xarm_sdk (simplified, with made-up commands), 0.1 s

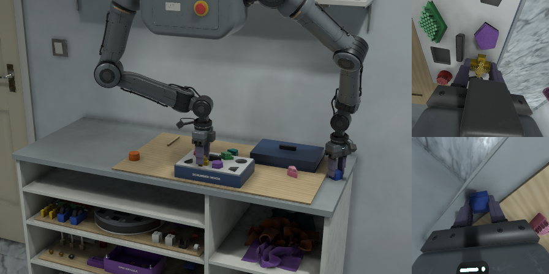R 352 -437 26, 0 0 -100, -81 58 1, 38. L 141 33 84, 0 0 -100, -100 0 0, 45. Base. Camera -1766 -760 928, 87 36 -34, 38 -92 1
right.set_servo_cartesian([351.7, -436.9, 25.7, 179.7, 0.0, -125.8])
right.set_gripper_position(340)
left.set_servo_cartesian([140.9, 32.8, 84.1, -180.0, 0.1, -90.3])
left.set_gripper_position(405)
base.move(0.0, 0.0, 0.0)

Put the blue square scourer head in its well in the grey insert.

right.set_servo_cartesian([351.9, -437.6, 25.7, 179.7, 0.0, -125.8])
right.set_gripper_position(1)
left.set_servo_cartesian([140.1, 32.3, 80.7, -180.0, 0.0, -90.3])
left.set_gripper_position(316)
